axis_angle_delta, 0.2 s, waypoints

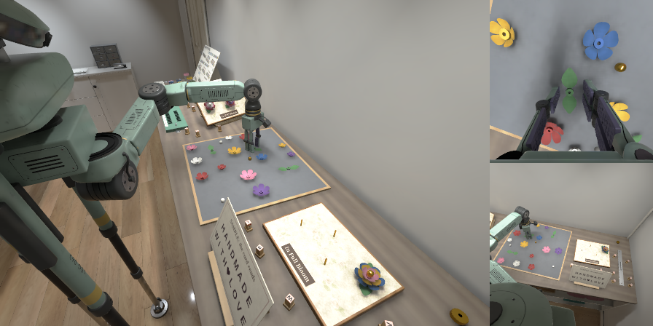R 739 217 886, 0 0 -100, -90 -43 0, 40. Base. Camera 397 -567 1406, 29 76 -58, 92 -38 -4

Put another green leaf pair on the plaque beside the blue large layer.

position: 0.0 0.0 -0.1; gripper: 1.7
base: 0.0 0.0 0.0
